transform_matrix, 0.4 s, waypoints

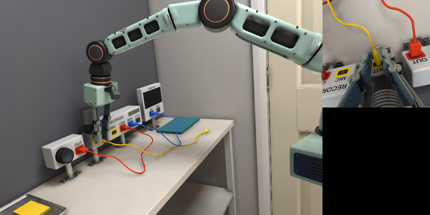R 596 435 108, 21 8 -97, -38 93 0, 22. Camera -178 712 360, 80 -55 -23, -59 -80 -13
matrix: -0.901 -0.379 0.208 0.596 -0.370 0.925 0.083 0.435 -0.224 -0.002 -0.975 0.108; gripper: 0.022

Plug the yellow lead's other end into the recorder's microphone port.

matrix: -0.938 -0.278 0.206 0.561 -0.272 0.960 0.058 0.415 -0.214 -0.001 -0.977 0.135
